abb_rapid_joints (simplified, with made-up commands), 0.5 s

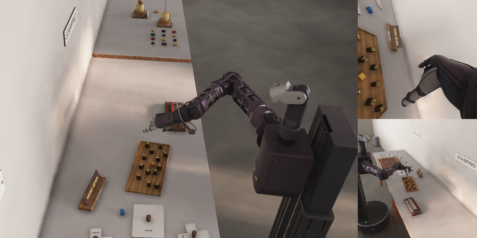R joints 103 66 -106 127 33 -57 41, 534 -216 963, 49 -31 -81, 79 54 27, 60, tips 13 -11 103, 13 88 104, 5 37 63, -9 34 56, -18 33 50. Torso joints 577. Base. Camera 427 1104 1983, 1 -81 -58, -99 -7 9
MoveAbsJ [103.4,65.7,-105.9,126.5,33.0,-56.6,41.2], v10, fine, tool0;
g_MoveTo 60.1;
Set_thumb [12.7,-10.6,103.2];
Set_index [12.9,87.5,104.3];
Set_middle [5.3,36.6,62.7];
Set_ring [-8.5,34.0,55.8];
Set_little [-18.3,33.0,50.0];
Set_torso [576.7];
Set_base [0.0,0.0,0.0];

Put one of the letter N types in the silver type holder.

MoveAbsJ [102.7,68.3,-108.9,126.8,47.5,-68.4,48.7], v200, fine, tool0;
g_MoveTo 60.0;
Set_thumb [12.5,-10.3,103.3];
Set_index [13.2,89.0,104.2];
Set_middle [5.1,36.3,63.2];
Set_ring [-8.6,34.0,55.6];
Set_little [-18.2,32.2,50.7];
Set_torso [575.8];
Set_base [0.0,0.1,0.0];
